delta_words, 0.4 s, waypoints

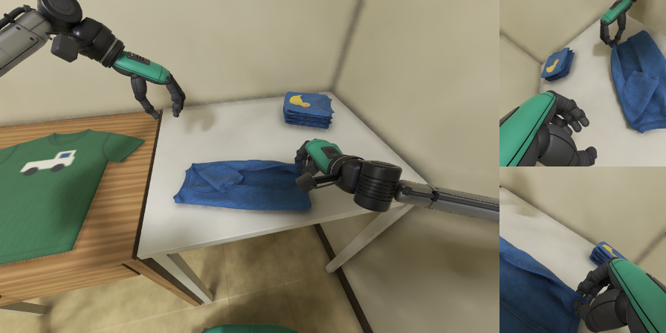R 137 371 339, -16 92 36, -12 -38 92, 0, tips 16 44 122, 21 57 125, 4 56 124, -13 53 122, -28 55 109. L -207 254 413, 1 100 0, -95 0 -31, 30, tips 15 -25 124, 21 -70 125, 4 -69 125, -13 -70 121, -27 -72 109. Base. Head 0 34. Camera 407, 0 74 68, 100 0 0

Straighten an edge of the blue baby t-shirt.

R left 1 down 7 near 16 tipaway 3 tipleft 1t501511495i499489496m500498499r500500500 L open 1t500500500i500500500m500500500r500500500l500500500 B500500500
